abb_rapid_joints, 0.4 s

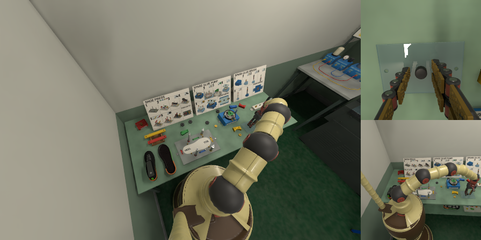R joints 51 63 21 46 -1 49 -63, 514 -606 31, 0 -1 -100, -21 98 -1, 40. Torso joints 385. Base. Camera 48 170 1014, 54 -9 -83, -18 -98 0
MoveAbsJ [51.3,62.9,21.0,46.4,-0.6,49.1,-63.1], vmax, fine, tool0;
g_MoveTo 39.7;
Set_torso [384.6];
Set_base [0.0,0.0,0.0];

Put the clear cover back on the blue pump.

MoveAbsJ [51.3,63.0,20.9,46.3,-0.6,49.3,-63.1], vmax, fine, tool0;
g_MoveTo 16.7;
Set_base [0.2,0.0,0.0];
